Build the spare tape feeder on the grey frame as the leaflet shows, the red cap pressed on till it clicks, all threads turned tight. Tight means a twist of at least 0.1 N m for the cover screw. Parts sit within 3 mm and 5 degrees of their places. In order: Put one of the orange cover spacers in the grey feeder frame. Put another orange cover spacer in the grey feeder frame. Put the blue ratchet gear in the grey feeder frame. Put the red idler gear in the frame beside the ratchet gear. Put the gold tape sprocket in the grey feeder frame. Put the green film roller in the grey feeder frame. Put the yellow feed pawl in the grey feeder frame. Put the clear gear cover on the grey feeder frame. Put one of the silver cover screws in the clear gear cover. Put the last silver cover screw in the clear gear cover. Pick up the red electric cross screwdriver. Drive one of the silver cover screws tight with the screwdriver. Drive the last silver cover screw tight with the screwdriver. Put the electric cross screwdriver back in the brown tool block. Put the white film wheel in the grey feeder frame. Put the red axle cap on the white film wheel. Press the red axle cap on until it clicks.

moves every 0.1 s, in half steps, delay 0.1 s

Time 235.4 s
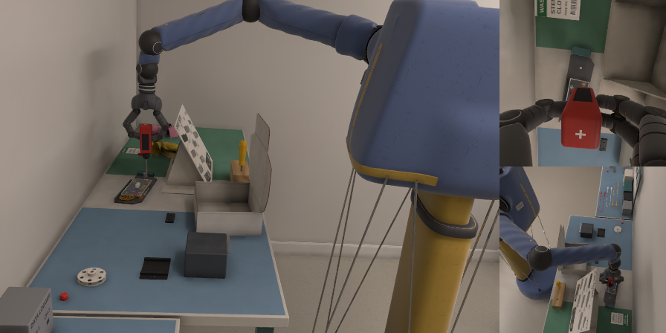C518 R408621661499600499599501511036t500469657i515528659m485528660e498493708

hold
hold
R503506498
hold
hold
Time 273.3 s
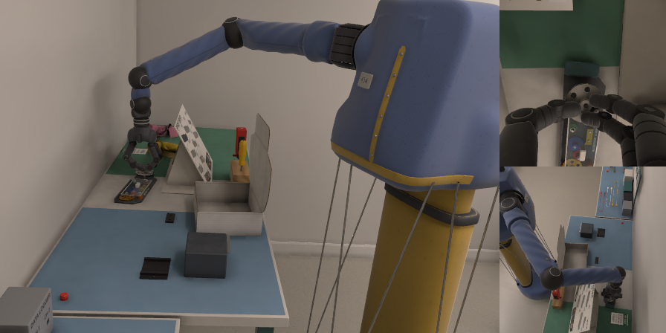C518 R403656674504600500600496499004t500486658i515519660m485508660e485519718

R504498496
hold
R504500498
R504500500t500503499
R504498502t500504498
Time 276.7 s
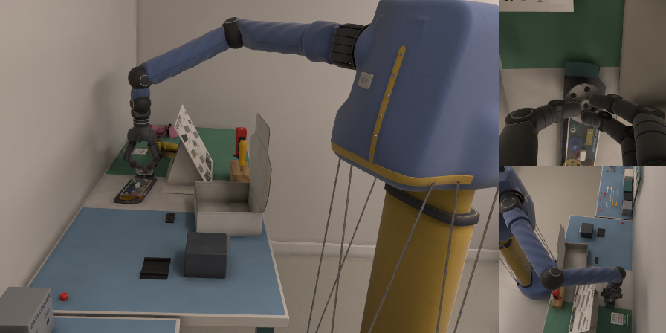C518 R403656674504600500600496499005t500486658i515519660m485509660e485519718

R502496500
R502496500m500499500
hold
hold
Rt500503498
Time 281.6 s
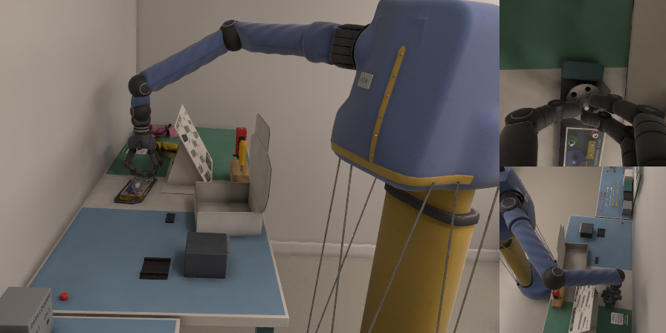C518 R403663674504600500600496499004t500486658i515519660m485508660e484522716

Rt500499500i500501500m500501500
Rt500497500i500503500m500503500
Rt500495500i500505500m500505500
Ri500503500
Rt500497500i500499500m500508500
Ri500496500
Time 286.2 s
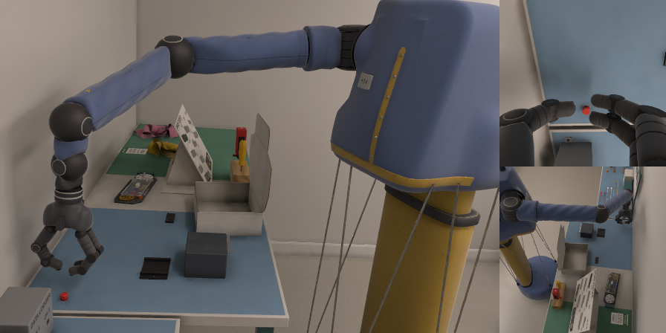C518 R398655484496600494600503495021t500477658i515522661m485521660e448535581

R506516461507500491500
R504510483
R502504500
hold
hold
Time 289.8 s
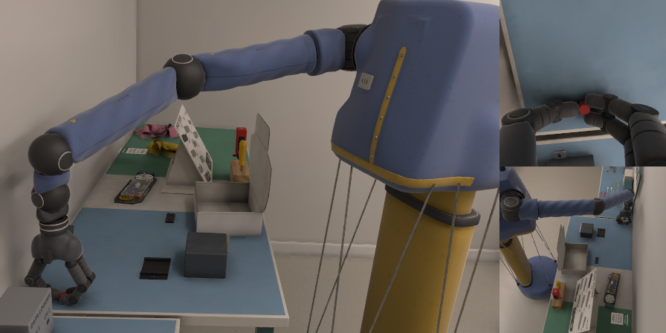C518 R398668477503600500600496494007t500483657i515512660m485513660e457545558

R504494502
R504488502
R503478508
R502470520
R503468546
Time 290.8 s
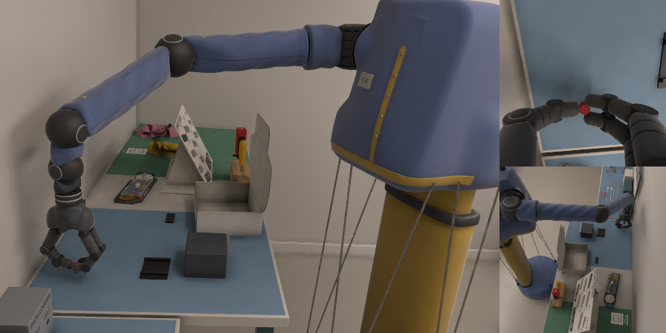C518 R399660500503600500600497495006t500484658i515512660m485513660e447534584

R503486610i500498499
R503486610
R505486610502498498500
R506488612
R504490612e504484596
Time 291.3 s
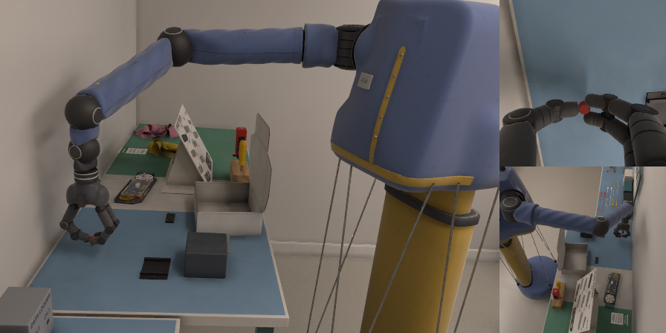C518 R400657529503600500600497496006t500484658i515512660m485512660e442530615

R504490612
R503488610
R506490614
R506490614500498500500
R504490612
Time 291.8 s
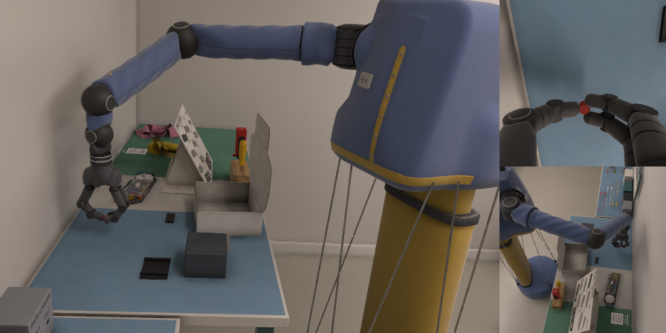C518 R401655562503600500600497496006t500484658i515512660m485512660e446525648

R503490610e523490586
R504490612e522488580
R506490612
R506490612
R506492612502498500500
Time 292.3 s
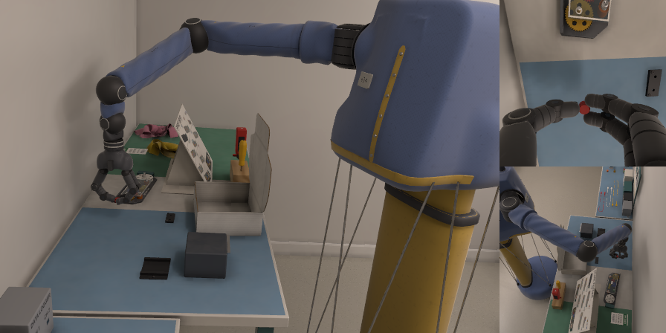C518 R401653592503600500600497497006t500484658i515512660m485512660e454522673

R503490610
R503490610e535492571
R505490610e539494570
R506490612e543494570
R506490612
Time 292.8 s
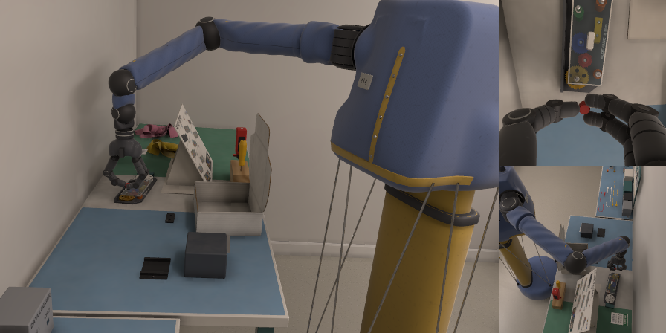C518 R402652618503600500600497498006t500484658i515512660m485512660e463521690

R506492612
R504492612500498500500
R504494612
R505496610e541498550
R506496612502500500500i500499500
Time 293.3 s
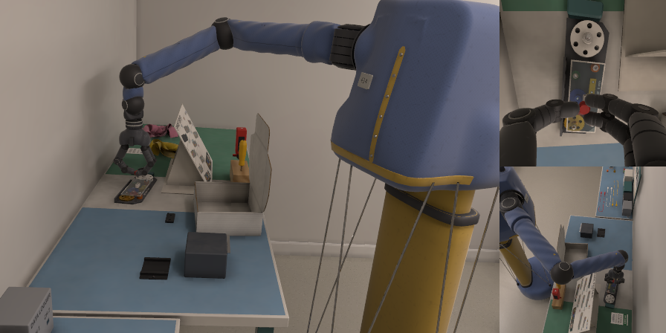C518 R403651651504600500600496499006t500484658i515512660m485512660e478520710

R505500608
R506506596
R504512578
R503518550
R502520524
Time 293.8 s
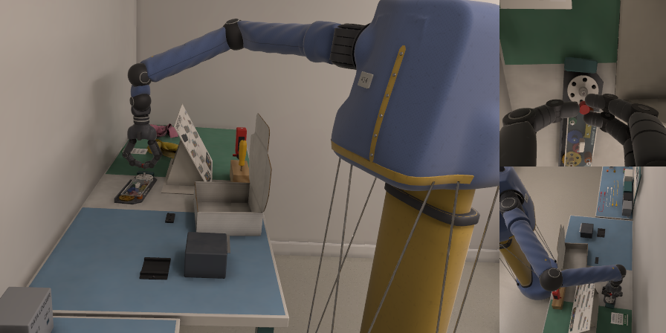C518 R404653673504600500600496499006t500484658i515513661m485512660e486520719

R503516506
R502510500
Rt500502499m500498499
R504498500i500498500
hold
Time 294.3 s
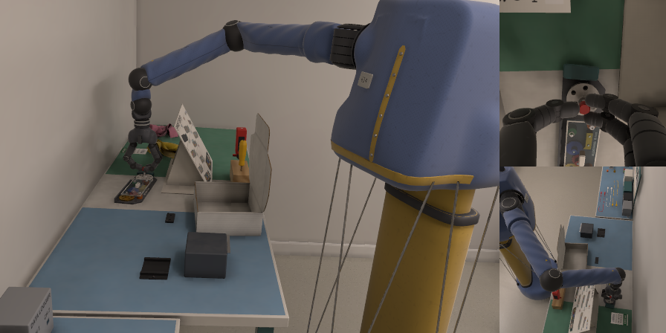C518 R404657675504600500600496499006t500484658i515513661m485512660e486522719

Ri500498499
Rt500503499
Ri500498499
R502496498
R502494498t500502499
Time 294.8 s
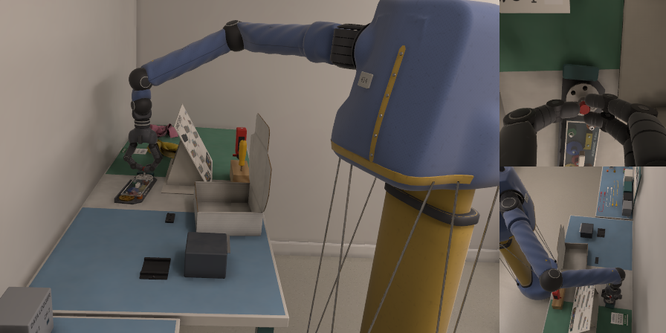C518 R404657675504600500600496499005t500484658i515512661m485512660e486522719

hold
hold
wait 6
R502498498
R502502498
R504504498
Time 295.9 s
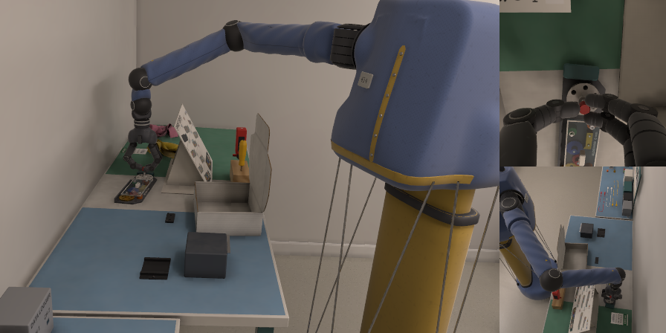C518 R403657675504600500600496499005t500484658i515512661m485512660e486522718

R504506498
R504504498
R502502498
R502500498
hold
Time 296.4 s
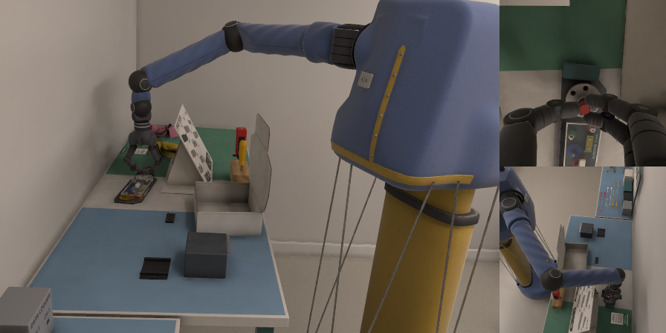C518 R403659675504600500600496499005t500484658i515512661m485512660e486523718

R504498498
R504498498
R504500498
hold
R502502498
R502496500
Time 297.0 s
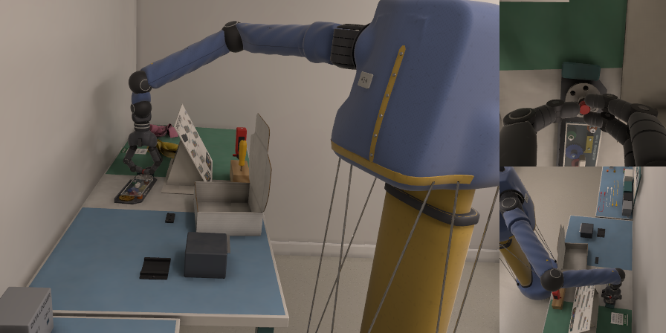C518 R404660674504600500600496499005t500484658i515512661m485512660e486523718

hold
hold
hold
R504496498
hold
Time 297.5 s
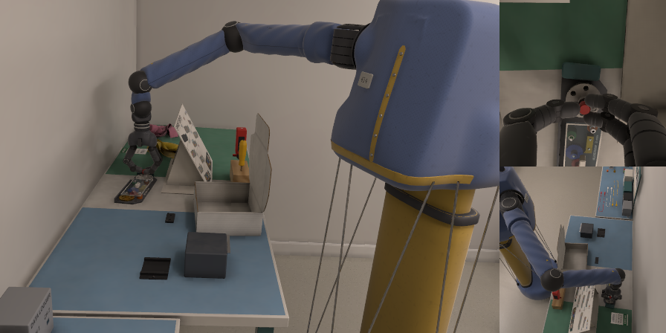C518 R404660674504600500600496499005t500484658i515512661m485512660e486523718

hold
hold
R504498498
R504500498
hold
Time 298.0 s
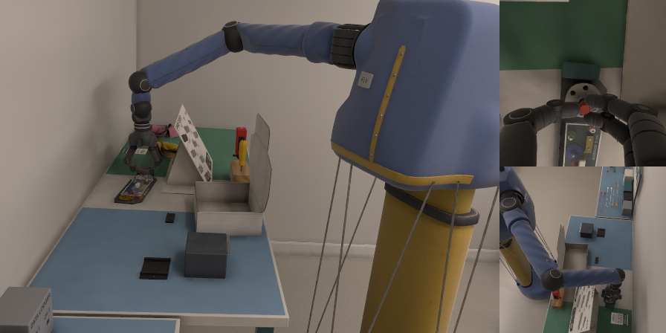C518 R404660674504600500600496499005t500484658i515512661m485512660e486523718

R504498498
Rt500501500i500497499
R504498500
hold
R502498502m500498499
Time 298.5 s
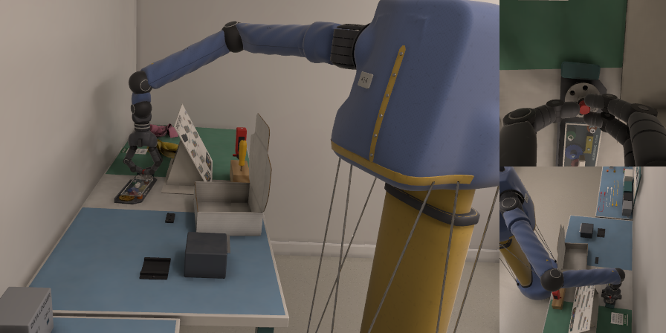C518 R404660674504600500600496499005t500484658i515512660m485512660e486523718

R502498502i500498499
hold
R500496498
hold
R502496496
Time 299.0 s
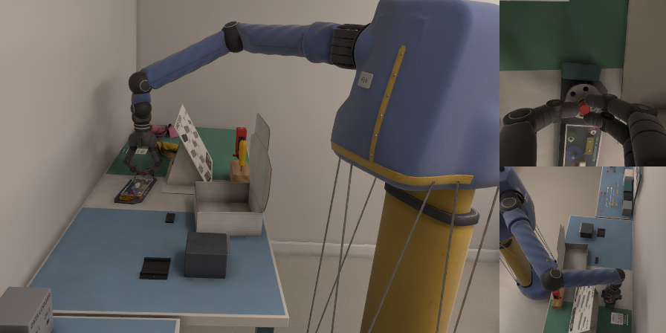C518 R403660675504600500600496499005t500484658i515512661m485512660e485523718

hold
R504498496
hold
R504496500
hold
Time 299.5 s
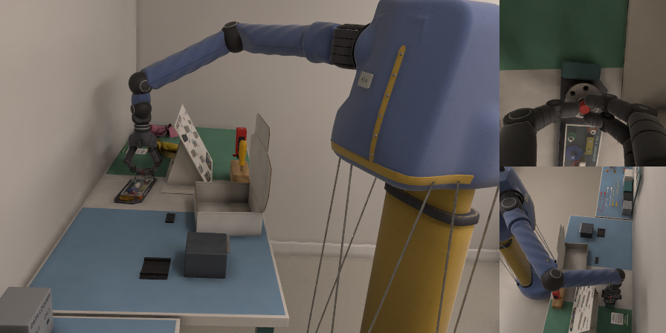C518 R404661674504600500600496499005t500484658i515512660m485512660e485523718

hold
hold
Ri500499499m500499499
Rt500501500i500499500m500499500
Rt500499500i500501500m500501500
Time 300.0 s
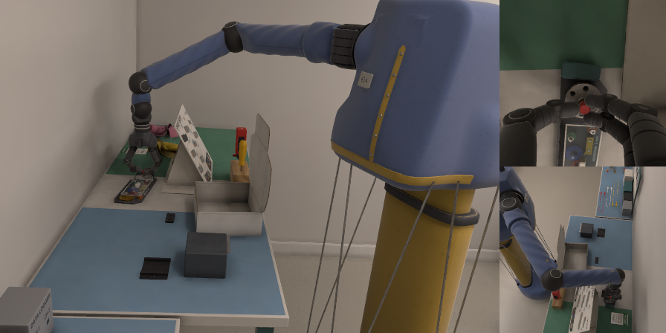C518 R404661674504600500600496499005t500484658i515512660m485512660e485523718

Rt500498500i500502500m500502500
Rt500497500i500503500m500503500
hold
Rt500499500m500502500
Rt500501500i500502500m500502500
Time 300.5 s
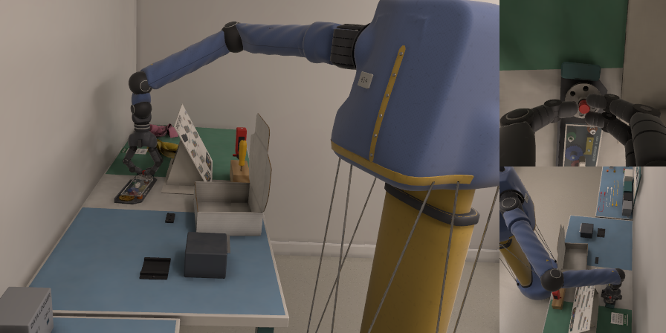C518 R404661674504600500600496499011t500481659i515515661m485515660e485523718

Ri500501500
R502490498i500502500
R504484498
R506478499
R510478501500500502500i500500499
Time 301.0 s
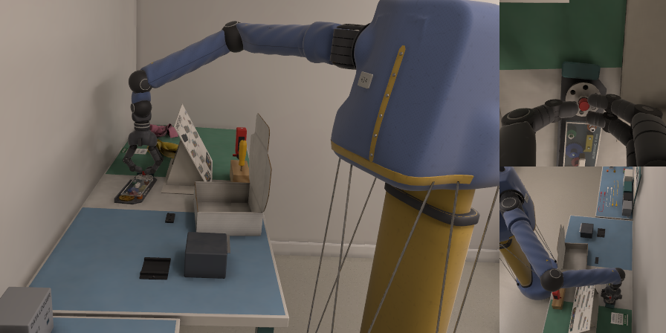C518 R404658674504600500600496499012t500482659i515517661m485516660e486523719

R518486500500500504500
R524494500499500506500
R520500500
R512504499
R506508497
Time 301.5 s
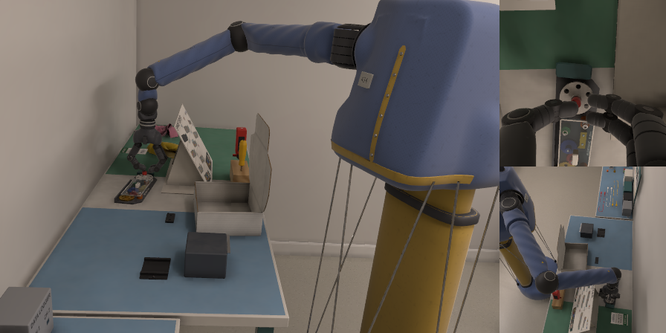C518 R408658674500600500600500499012t500482659i515517660m485516660e491522723

R504512498
R504514500
R506516501
R508518499t500499503
R508520499
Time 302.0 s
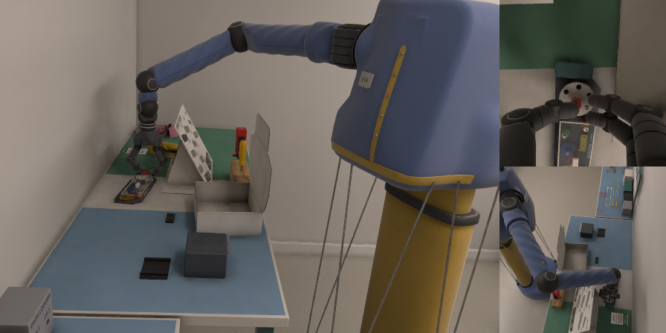C518 R407659674499600500600501499011t500483655i515517660m485516660e490523722

R508520499t500498505
Rt500498506
Rt500497507
Rt500496508
R512518501t500495509
R516514502502498496500
R518510502501498494500t500494510
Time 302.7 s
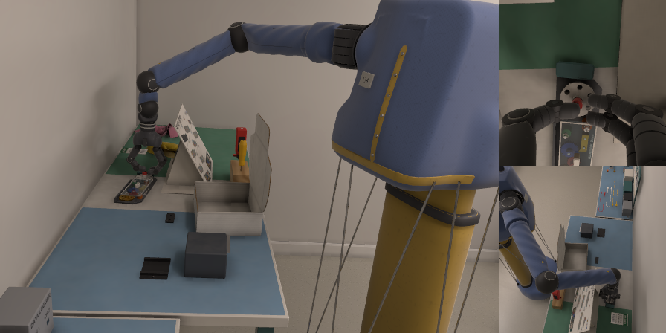C518 R407659674498600500600502499010t500484655i515517660m485516660e490523722

R516504502
R514496503t500490508i500505500m500505500
R512492501t500480506i500514500m500514500
R508488501t500471507i500521506m500521506
R502472500t500464513i500523517m500523516
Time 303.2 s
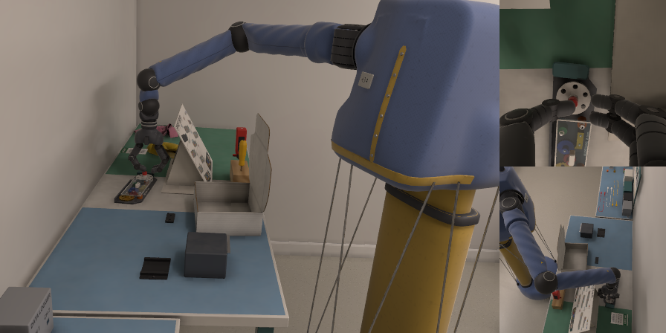C518 R409657675501600500600499500029t500473662i515525660m485525661e492523723

R502452498t500466513i500516515
R502426498t500494507
R500410498t500509501i500502502m500503502
R500408498t500510501m500501501
R500416496t500508499
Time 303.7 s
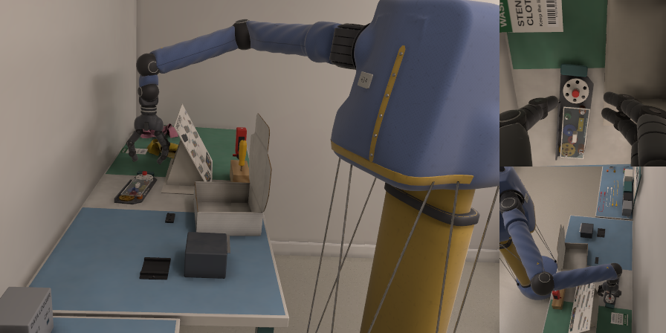C518 R408642675501600500600499500074t500448676i515545676m485545676e495520726

R498434496t500504499
R498458498
R500478500
hold
hold
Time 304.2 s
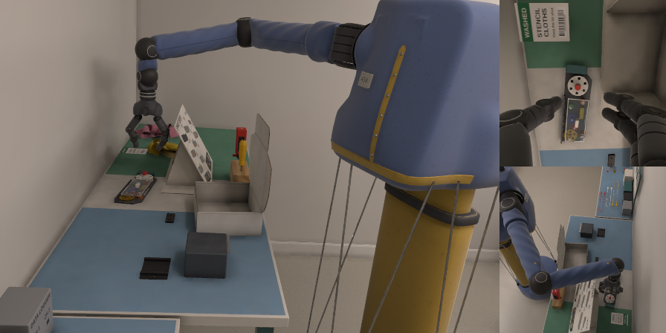C518 R408630674501600500600499500070t500453675i515545676m485546677e496518727

hold
Re491492493
hold
hold
hold
hold
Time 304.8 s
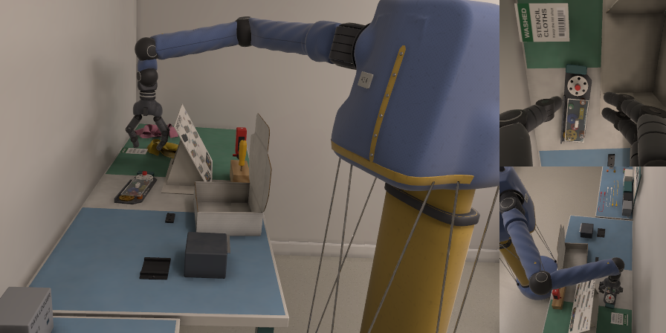C518 R408630674501600500600499500070t500453675i515545676m485546677e496517727

hold
hold
hold
hold
hold
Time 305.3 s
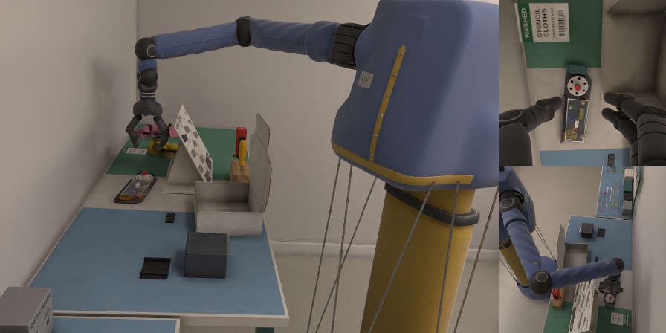C518 R408630674501600500600499500070t500453675i515545676m485546677e496517727

hold
hold
hold
hold
hold
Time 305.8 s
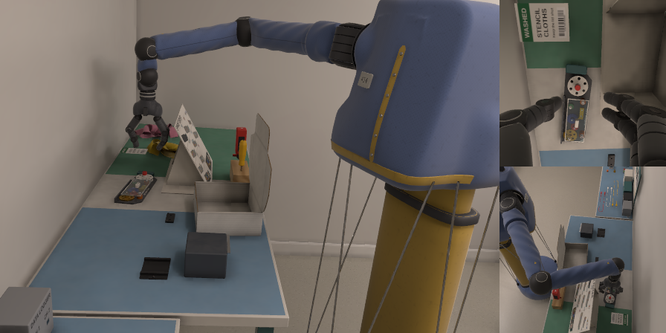C518 R408630674501600500600499500070t500453675i515545676m485546677e496517727

done
